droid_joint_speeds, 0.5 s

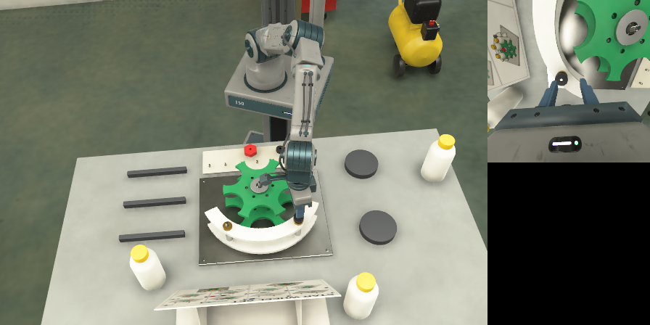R joints -44 49 -33 67 26 72 72, 628 286 155, 0 0 -100, -87 -50 0, 44. Torso joints 550. Base. Camera 1307 450 1259, -56 -26 -79, -34 94 -7

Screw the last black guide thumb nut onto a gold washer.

[-0.23, -0.53, 0.00, 1.01, -0.17, -0.51, -0.64, 0.60, -0.001, 0.000, 0.000, 0.000]
